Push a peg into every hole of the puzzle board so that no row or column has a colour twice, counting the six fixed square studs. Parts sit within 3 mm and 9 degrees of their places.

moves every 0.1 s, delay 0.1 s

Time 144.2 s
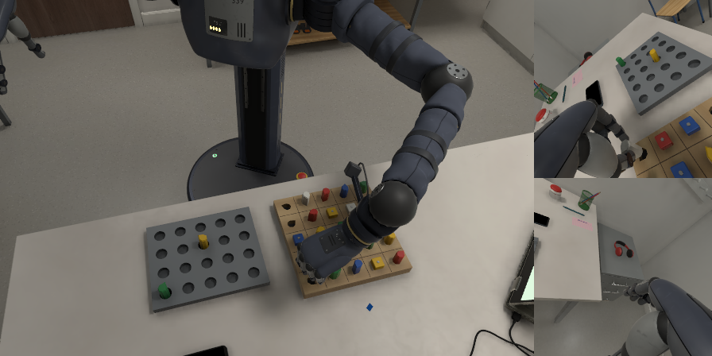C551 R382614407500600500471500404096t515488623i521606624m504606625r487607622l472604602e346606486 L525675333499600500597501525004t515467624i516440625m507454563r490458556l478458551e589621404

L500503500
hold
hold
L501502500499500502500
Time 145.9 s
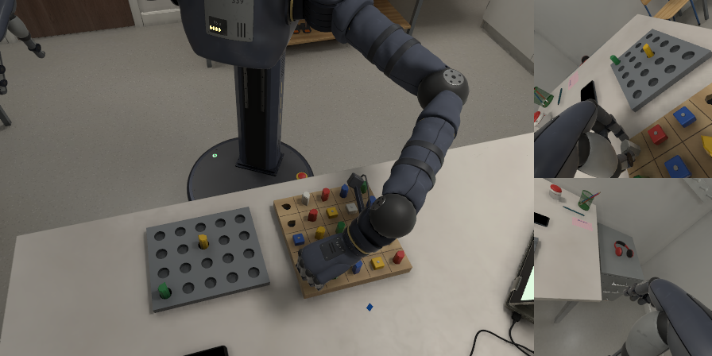C551 R382614407500600500471500404096t515488623i521606624m504606625r487607622l472604602e346606486 L526681333496600499597504525004t515467624i516440625m507454563r490458556l478458551e589624405

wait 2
Lt502490497i502510496r500499500
L500500500t500497499i500503499
L500499500t500501500i500499500r500501500
L500496500t500502500i500498500r500501500
L499487500501499498500t500503500i500497500
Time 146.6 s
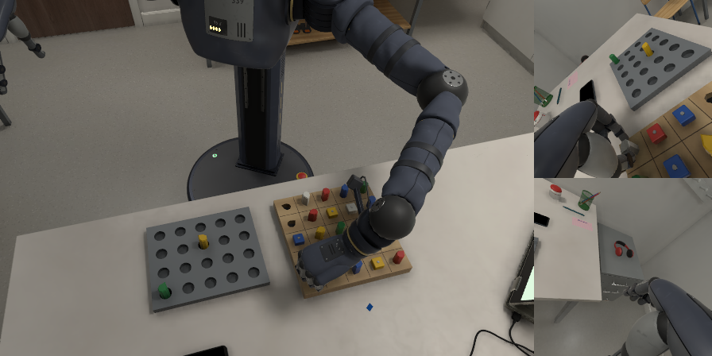C551 R382614407500600500471500404096t515488623i521606624m504606625r487607622l472604602e346606486 L526681334496600499597504525007t515469624i515439625m507454563r490458556l478458551e589624405

L495479499501498496500t500504500i499496500
L481478498501497497500t500508500i499492500m500502504r500500503l500502504
L467483497500496499500t500506500m500501504r500501504l500501503
L457491496500496500500i500495500m500500505r500501507l501502506e481497485
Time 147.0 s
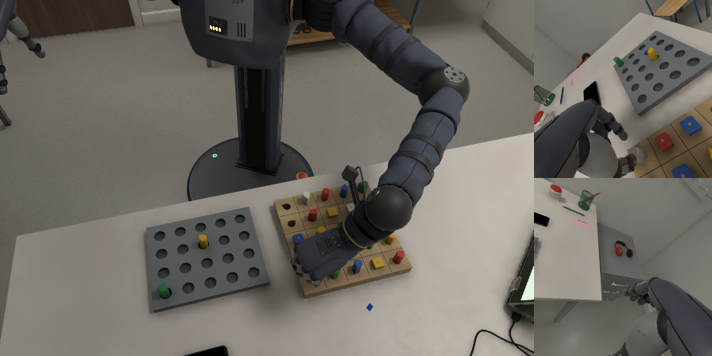C551 R382614407500600500471500404096t515488623i521606624m504606625r487607622l472604602e346606486 L520673333500600500596500528016t515475624i515432625m507456565r490458558l478459553e586621402

L451497496500496500500m500500503l500500503e475498482
L449499496500496500500r500501504l500500503e471499481
L449500495500495500500m500500502r500500502l500500502e469500482
L449500495500495500500m500500502r500500502e467499483
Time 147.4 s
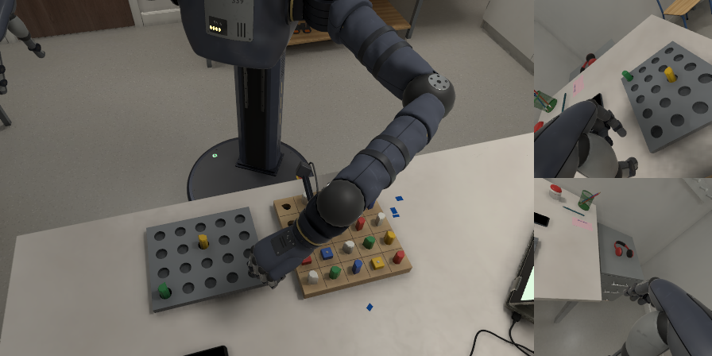C551 R382614407500600500471500404096t515488623i521606624m504606625r487607622l472604602e346606486 L499672331500600500594500534019t515477624i515429625m507456569r490460564l478460557e574620394

L449499496499496501500m500500502
L449500496499496500500m500500502l501500501
L449500495500495500500m500500502
L449500496500495500500m500500502l500501501
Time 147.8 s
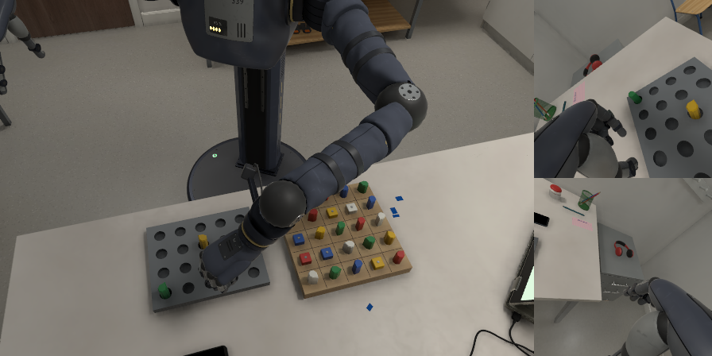C551 R382614407500600500471500404096t515488623i521606624m504606625r487607622l472604602e346606486 L477671329500600500591500541019t515477624i515429625m507456571r490460566l479460559e557620387

L451502496499496500500m500500502l500501501
L456505496499496500500e461498495
L463508497499495500500m500500501
L475511498
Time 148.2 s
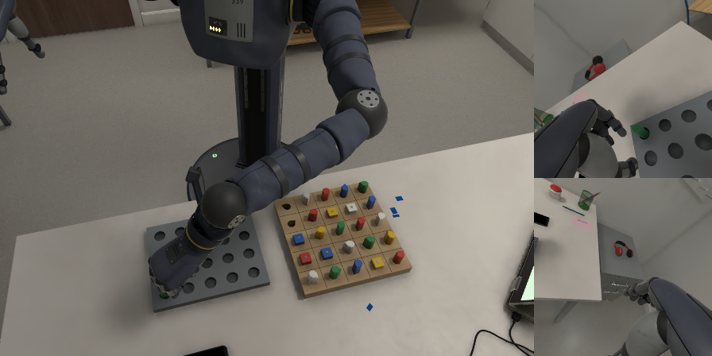C551 R382614407500600500471500404096t515488623i521606624m504606625r487607622l472604602e346606486 L456673327500600500588499547019t515477624i515429625m507456573r490460566l479461560e539620384

L487514499500498501500
L495509499
hold
hold
